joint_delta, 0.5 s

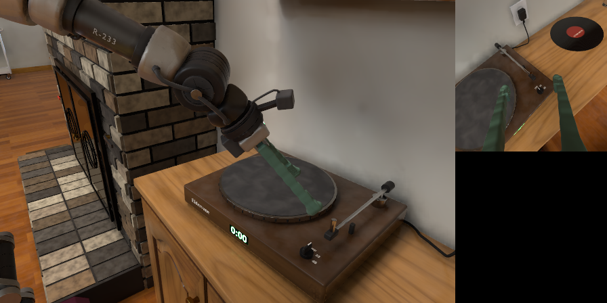R joints 50 50 14 70 1 22 -18, 660 -518 201, 57 -31 -76, -47 -88 0, 96. Torso joints 186. Camera 283 -833 511, 51 74 -45, 82 -57 0

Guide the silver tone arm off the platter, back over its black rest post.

R500491498505500508501500
